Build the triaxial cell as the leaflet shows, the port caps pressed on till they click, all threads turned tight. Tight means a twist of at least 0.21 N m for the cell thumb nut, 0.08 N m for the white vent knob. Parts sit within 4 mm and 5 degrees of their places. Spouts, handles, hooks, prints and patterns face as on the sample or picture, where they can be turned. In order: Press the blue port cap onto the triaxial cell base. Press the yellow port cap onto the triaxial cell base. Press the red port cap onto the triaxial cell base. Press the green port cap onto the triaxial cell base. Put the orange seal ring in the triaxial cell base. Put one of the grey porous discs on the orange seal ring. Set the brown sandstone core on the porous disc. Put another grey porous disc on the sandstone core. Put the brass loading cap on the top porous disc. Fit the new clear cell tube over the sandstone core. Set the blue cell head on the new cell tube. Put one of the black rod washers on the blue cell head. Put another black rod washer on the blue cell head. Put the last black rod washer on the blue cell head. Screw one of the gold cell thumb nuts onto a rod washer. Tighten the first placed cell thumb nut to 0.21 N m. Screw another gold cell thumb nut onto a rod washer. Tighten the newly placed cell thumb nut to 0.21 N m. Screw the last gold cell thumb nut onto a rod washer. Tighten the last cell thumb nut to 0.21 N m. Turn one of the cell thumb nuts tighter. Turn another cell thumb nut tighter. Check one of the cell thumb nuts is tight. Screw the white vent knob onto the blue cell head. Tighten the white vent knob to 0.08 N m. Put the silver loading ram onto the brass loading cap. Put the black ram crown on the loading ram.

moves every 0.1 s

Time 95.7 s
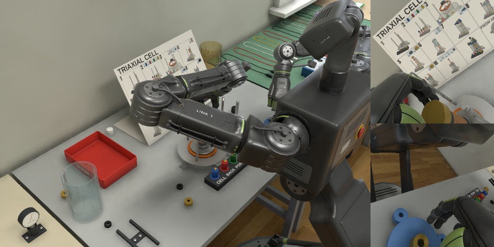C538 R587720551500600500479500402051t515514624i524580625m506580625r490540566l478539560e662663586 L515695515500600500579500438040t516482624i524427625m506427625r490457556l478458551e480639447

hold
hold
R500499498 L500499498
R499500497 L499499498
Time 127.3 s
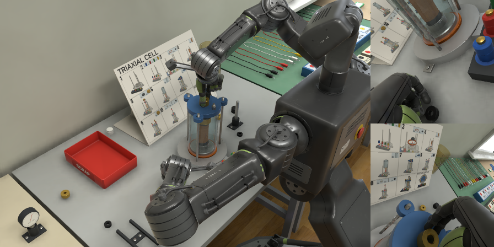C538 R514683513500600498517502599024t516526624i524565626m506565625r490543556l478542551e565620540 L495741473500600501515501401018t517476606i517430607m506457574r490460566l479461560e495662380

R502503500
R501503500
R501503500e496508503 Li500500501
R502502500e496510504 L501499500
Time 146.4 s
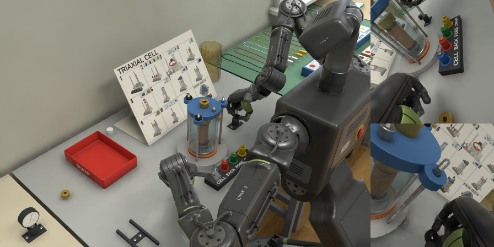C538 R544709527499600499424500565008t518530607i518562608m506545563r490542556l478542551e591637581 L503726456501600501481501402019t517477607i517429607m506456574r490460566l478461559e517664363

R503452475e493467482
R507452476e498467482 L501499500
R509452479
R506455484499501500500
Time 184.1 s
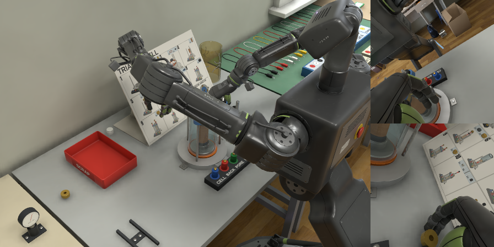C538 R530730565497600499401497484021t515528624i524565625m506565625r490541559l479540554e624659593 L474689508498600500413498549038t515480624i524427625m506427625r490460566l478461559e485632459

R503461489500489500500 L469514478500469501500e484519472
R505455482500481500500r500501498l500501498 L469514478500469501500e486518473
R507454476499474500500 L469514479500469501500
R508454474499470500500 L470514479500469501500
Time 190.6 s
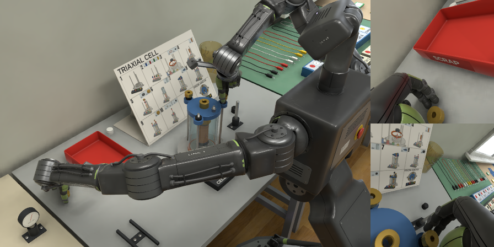C538 R529683519502600500523499597019t513529624i524562625m505564625r490543556l478542551e577607544 L405735461499600501533501406038t515480624i524427625m506427625r490460566l478461559e478666413

R500501501501551500500e470542511 L502498500
R501501501500544499500t506524492m500487495e488507487
R501500501500534500500e502478467
R501500501499520501500e504481474
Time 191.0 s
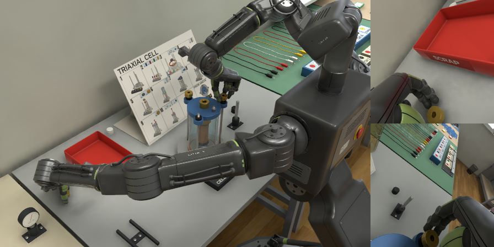C538 R529684519503600500573498568019t513529624i524563625m505564625r490543556l478542551e571612539 L405735461499600501533501406038t515480624i524427625m506427625r490460566l478461559e478666413

hold
R501500501499501501500
hold
Rt506525491m501488494
R501499500
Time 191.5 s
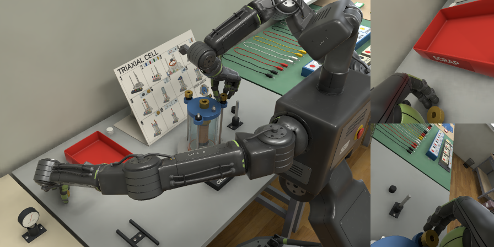C538 R529684519502600499575499566019t514529624i524563625m506564625r490543556l478542551e571610537 L405735461499600501533501406038t515480624i524427625m506427625r490460566l478461559e478666413

hold
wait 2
R501500501500499500500t505521493i497489496m499489495
R500500501499497500500t502509498i499495498m500495498e497505504
R500500501499493500500t500499500i500501500m500501500e498507509
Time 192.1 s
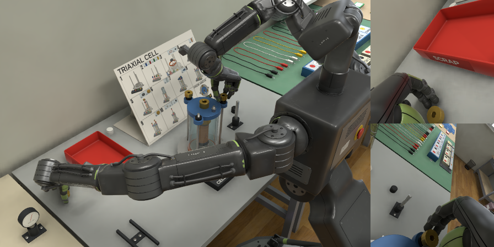C538 R529684519503600499573499569020t514529624i524564625m506565625r490543556l478542551e571610538 L405735461499600501533501406038t515480624i524427625m506427625r490460566l478461559e478666413

R501500501499487501500t500497500i501502500m501503500e499508513
R501500501499478501500t500496500i500504500m500504500e499513519
R501500500498469500500t500496500i500506500m500505500r500498503l500499503e499519526
R501499499498459500500t501497500i499504500m500503500r500497504e503515525
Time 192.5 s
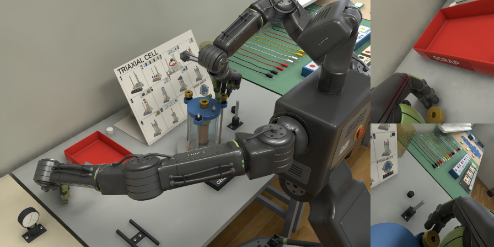C538 R529684519502600498541501591030t514524624i524569625m506570625r490542558l478541552e571615547 L405735461499600501533501406038t515480624i524427625m506427625r490460566l478461559e478666413

R502498499498452501500t501499500m500501500r500498507l501498506
R503498499498448501500e523483513
R502498499498447500500r500500504l500500503e529481515
R502498499499447499500l500500502
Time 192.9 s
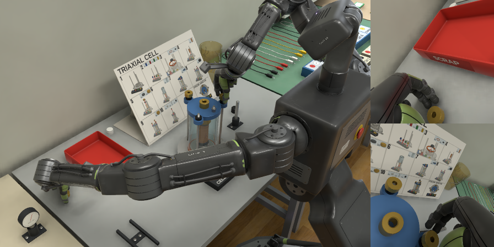C538 R529683519502600498464503593031t515524624i524570625m506570625r490540564l478540557e580612555 L405735461499600501533501406038t515480624i524427625m506427625r490460566l478461559e478666413

R502499500499447499500r500500502
R501500501498448499500r500500502
R501500501498448498500l501500501
R502499500499447499500
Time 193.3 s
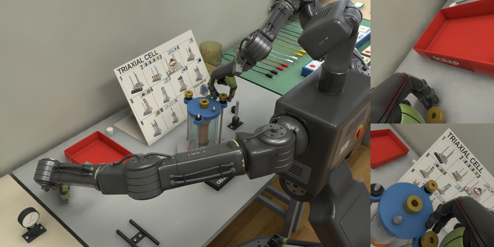C538 R529682519504600500408504539031t515524624i524570625m506570625r490540566l479539559e592619572 L405735461499600501533501406038t515480624i524427625m506427625r490460566l478461559e478666413

R502499499499447499500
R502499499499450499500l500500501
R501499500498453499500
R501500501498454499500
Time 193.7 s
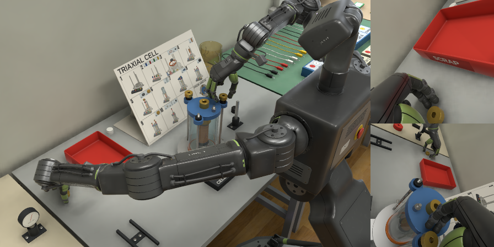C538 R529681520503600502406503467031t515524624i524570625m506570625r490540566l479539560e602633584 L405735461499600501533501406038t515480624i524427625m506427625r490460566l478461559e478666413

R501500501498453499500e498537511
R501499500499452499500e484543505
R501499500499451499500
R502500500499449499500
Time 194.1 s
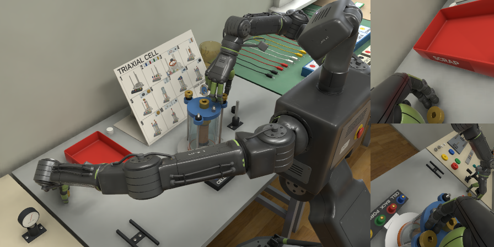C538 R529681520502600503451503413031t515524624i524570625m506570625r490540566l478539560e598649587 L405735461499600501533501406038t515480624i524427625m506427625r490460566l478461559e478666413

R502500500499447500500
R502499500499447500500
R502499500500447500500
R502499500500446500500e463494474
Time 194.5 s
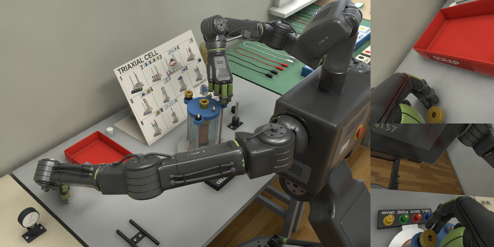C538 R529682520498600502528503404031t515524624i524570625m506570625r490540566l478539560e583656579 L405735461499600501533501406038t515480624i524427625m506427625r490460566l478461559e478666413

R502499500500446499500e469474473
R502499500499447499500e474461471
R502499501499447499500e477463469
R502499501499447499500e480464467
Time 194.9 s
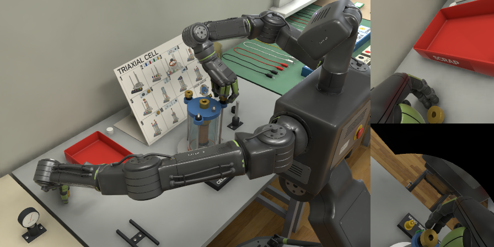C538 R530683520497600501589503454031t515524624i524570625m506570625r490540566l478539560e572643567 L405735461499600501533501406038t515480624i524427625m506427625r490460566l478461559e478666413

R501498500499448499500e485463466
R501498501499451499500
R502499501499458499500
R502499500499470500500
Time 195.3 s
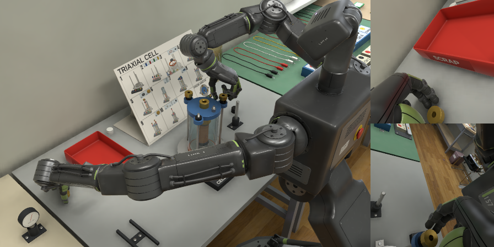C538 R530683519497600499598503520031t515524624i524570625m506570625r490540566l478539560e568628555 L405735461499600501533501406038t515480624i524427625m506427625r490460566l478461559e478666413

R502499500500485500500
hold
hold
hold
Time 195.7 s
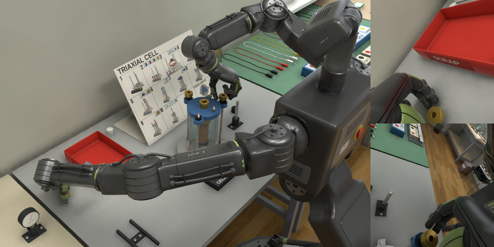C538 R530683520497600499596503528031t515524624i524570625m506570625r490540566l478539560e568626553 L405735461499600501533501406038t515480624i524427625m506427625r490460566l478461559e478666413

R501500499500501500500t500505500i500495500m500495500
R501500499500503501500
R502499499500507501500i500495500m500495500
R502499500500512501500t500504500i500500499m500499500e499509506
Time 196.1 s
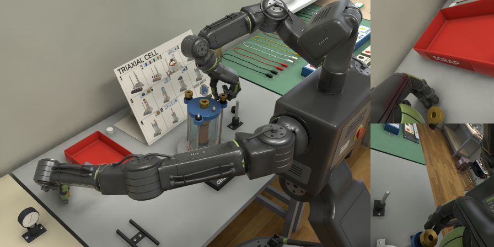C538 R530683519497600499598503521023t515527624i524566626m506566626r490540566l478539560e568626553 L405735461499600501533501406038t515480624i524427625m506427625r490460566l478461559e478666413

R501499500500521501500t500504499i500498499m500498499e499516511
R501500500500531501500t501513496i499493498m500494497r500500498l500500498
R501500500500541501500t503521493i498488497m500489495r500500497l501500497
R501499500501549502500t504523491i498486496m499488495e516498519
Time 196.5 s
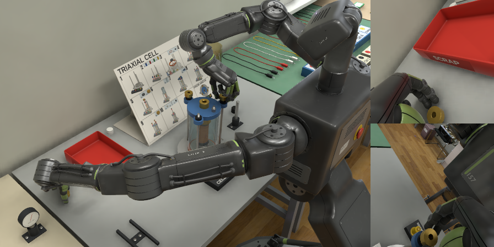C538 R529683519496600501595504469020t514530624i524566625m506565624r490540564l479539558e570631559 L405735461499600501533501406038t515480624i524427625m506427625r490460566l478461559e478666413

R502499500501552502500t504523492r500500497l501501497
R502499500501553502500t503519494i498488497m499491497r500500497e525510531
R501500500501553502500t502515496i498491498m500494498l500500498
R501500500501553502500t503516495r500500497l500500498
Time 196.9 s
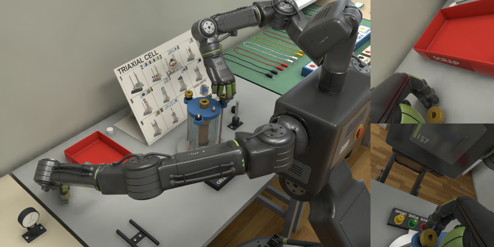C538 R529682520497600504543505410020t515529624i524565625m505563624r490540561l479540555e581633572 L405735461499600501533501406038t515480624i524427625m506427625r490460566l478461559e478666413

R501500500501554502500t503518494i498490497l500500498
R501500500501554502500t503520493i498489497m500493498r500501497l500501498e539483515
R501500500501553502500t503523492i498488496m500492497l500501498
R501500500501553501500t503524491m500491497r500501498l500501498e536465496
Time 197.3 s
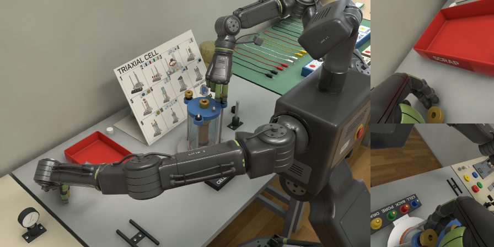C538 R529682520500600506465505407019t515529624i524564625m506563624r490541558l478541552e598625579 L405735461499600501533501406038t515480624i524427625m506427625r490460566l478461559e478666413

R501500500501554501500r500501498
R501500500502554502500m500492497l500501499e525441463
R501500500501553502500e516429436
R501499499501553501500t504525491r500502499
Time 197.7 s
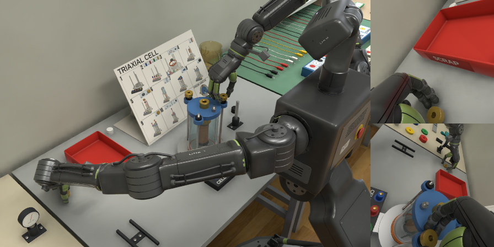C538 R529682520503600504409505459019t514529624i525564625m506563624r490542556l478542551e610601563 L405735461499600501533501406038t515480624i524427625m506427625r490460566l478461559e478666413

R501499499501553501500
R501498500501551502500
R501498501502540502500e494485423
R500498501502527502500e495498470
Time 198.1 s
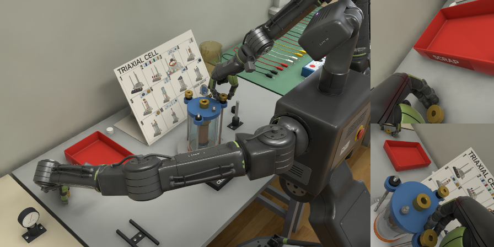C538 R530683520504600503403504523019t514529624i525564625m506563625r490543556l478542551e609583521 L405735460499600501533502406038t515480624i524427625m506427625r490460566l478461559e478666413

R500498502501520502500e495500491
R500498502500519501500e494501494
R499498501501519500500e493502494
R499498500501523500500e490503494
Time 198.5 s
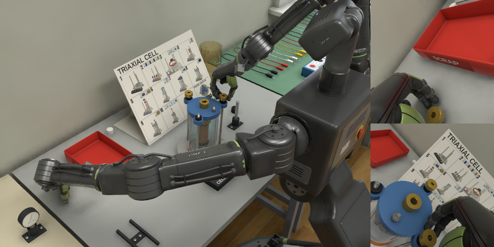C538 R530683520504600501413503550019t516529624i525564625m506562624r490543556l478542551e608583517 L405735461499600501533501406038t515480624i524427625m506427625r490460566l478461559e478666413

R500499500501536501500e482505496
R500499501501548502500e472509502
R499499501501553501500e463514510
R499499501501553501500e458519518
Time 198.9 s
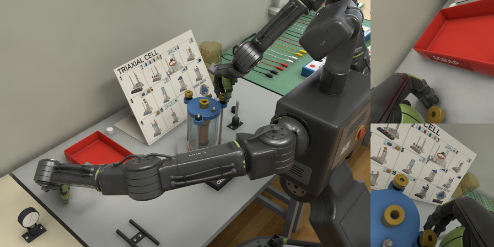C538 R530684519502600499466502594019t515529624i525564625m506562624r490543556l478542551e598587518 L405735460498600501533502406038t515480624i524427625m506427625r490460566l478461559e478666413

R499499501501553501500e456525523
R499499501501554501500e456530527
R499499501500554500500e458535531
R499499501500551500500e463537533
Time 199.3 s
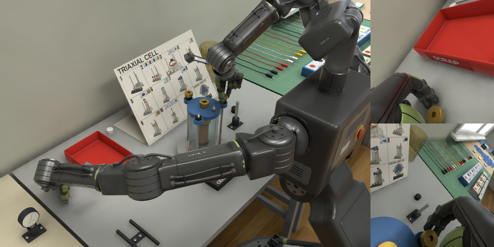C538 R530684519499600498544502590019t512529624i524563625m505563625r490543556l478542551e580598529 L405735461498600501533501406038t515480624i524427625m506427625r490460566l478461559e478666413

R499500501500542500500t507525491i497489497e472534529
R500500502500531500500
R500499501500517500500
Rt509525491
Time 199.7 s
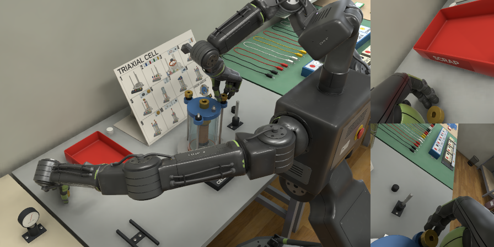C538 R529684519498600499575502567019t512530624i524564625m505564625r490543556l478542551e573607536 L405735461499600501533501406038t515480624i524427625m506427625r490460566l478461559e478666413

hold
hold
R501499501500500500500
hold
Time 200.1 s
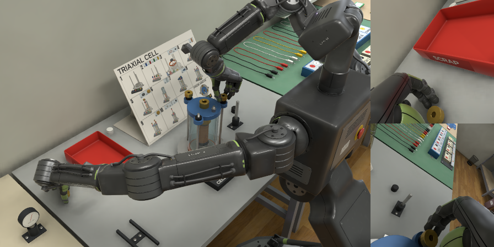C538 R530684519498600499575502567019t513529624i523564625m505563625r490543556l478542551e573607536 L405735461499600501533501406038t515480624i524427625m506427625r490460566l478461559e478666413

hold
hold
R500499502499499500500t507519494i498490497m500493498
R500500502499497499500t502507498i499497499m500498499e497506506
R500500502499493499500t500499500i500501500m500501500e497508510
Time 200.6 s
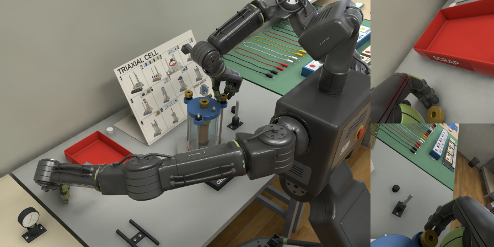C538 R530684519499600499572502569021t513528624i523565625m505564625r490543556l478542551e573607537 L405735461499600501533501406038t515480624i524427625m506427625r490460566l478461559e478666413

R500499502498487499500t500497500i500503500m500503500e497510514
R500499501498478499500t500496500i500505500m500505500e497514520
R501500499499469499500e497520526
R502499498499459499500t501498500m500502500e502516525
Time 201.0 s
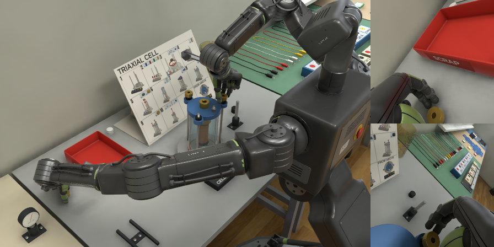C538 R529684520500600497541503591030t513524624i523569625m505569625r490543556l478542551e573613546 L405735461499600501533501406038t515480624i524427625m506427625r490460566l478461559e478666413

R502498498498451499500r500499502l500499501
R502498499499448499500t502500500m501501500r500498506l501498505e518493518
R502499500499448499500r500498504l500499503
R501498500499447499500i501500500r500497504l501498505
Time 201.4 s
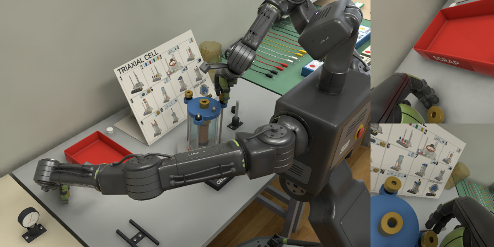C538 R530683519503600498464503593031t514524624i523570625m506570625r490541560l478540555e580613556 L405735461499600501533501406038t515480624i524427625m506427625r490460566l478461559e478666413

R501499500499447499500r500498504l500499504
R502500500499447499500
R502500499499447499500l500500502
R502499499498447499500r500500502
